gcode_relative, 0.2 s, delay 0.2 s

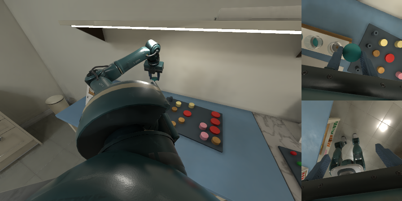R 327 -131 403, 0 0 -100, 0 -100 0, 110. L 233 682 266, 16 31 -94, 85 -52 -2, 42. Base. Head 75 39. Camera 51 83 571, 20 76 -62, 97 -25 0

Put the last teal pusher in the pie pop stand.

T2 G91 G1 X-13.6 Y3.8 Z0.5 A-0.2 B-0.2 C0.8 S34.9
